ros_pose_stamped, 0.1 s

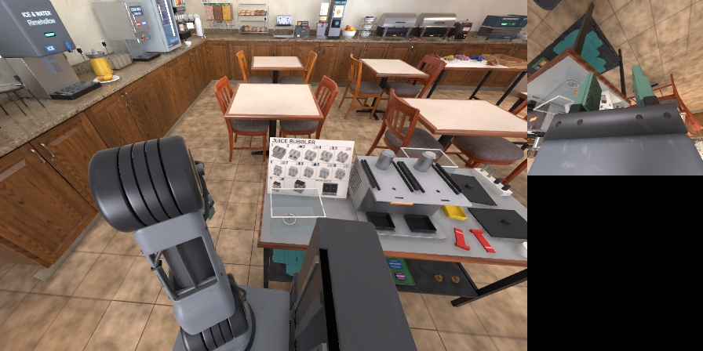R 217 -311 956, -6 -17 -98, 95 -30 0, 50. Base. Head -83 43. Camera -50 84 1530, 9 -73 -68, -99 -12 0
pose: {position: {x: 0.2166, y: -0.3105, z: 0.9560}, orientation: {x: 0.805, y: 0.587, z: -0.071, w: 0.051}}
gripper: {position: 0.0497}
base: {forward: 0.0000, left: 0.0000, turn_left: 0.000}
head: {pan: -1.451, tilt: 0.750}

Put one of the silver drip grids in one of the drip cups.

pose: {position: {x: 0.2158, y: -0.3106, z: 0.9559}, orientation: {x: 0.805, y: 0.587, z: -0.072, w: 0.051}}
base: {forward: 0.0200, left: -0.0007, turn_left: -0.072}
